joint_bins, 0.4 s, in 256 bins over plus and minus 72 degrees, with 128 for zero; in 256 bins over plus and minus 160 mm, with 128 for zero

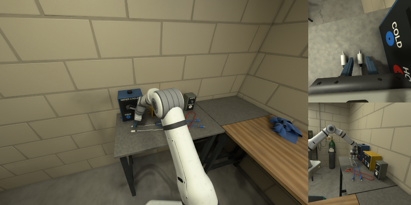R joints -24 40 86 27 51 -91, 603 334 892, -5 37 -93, 99 15 0, 34. Torso joints 436. Base. Camera 13 154 1488, 84 3 -54, 4 -100 0

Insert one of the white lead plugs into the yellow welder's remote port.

128 131 128 129 125 126 78 128 128 128 128
